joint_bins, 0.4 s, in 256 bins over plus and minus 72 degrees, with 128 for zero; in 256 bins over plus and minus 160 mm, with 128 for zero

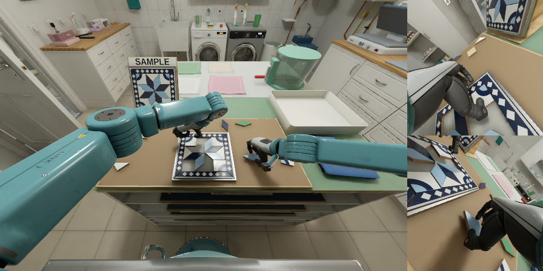R joints 81 61 -100 126 34 -56 67, 447 -207 27, 0 0 -100, 96 29 0, 16, tips 17 25 107, 18 70 107, 6 44 66. L joints 84 -3 -91 58 57 -113 150, 538 65 49, 7 -1 -100, -1 -100 1, 31, tips 16 -16 108, 16 -79 108, 7 -44 68. Torso joints 307. Base. Head 0 49. Camera 146 0 510, 66 0 -75, 0 -100 0

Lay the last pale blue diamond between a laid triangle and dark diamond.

130 114 133 128 131 112 139 5 128 128 128 128 128 128 128 128 127 132 148 123 137 126 140 108 80 128 128 128 127 129 128 128 128 130 128 128 128 128 128 128
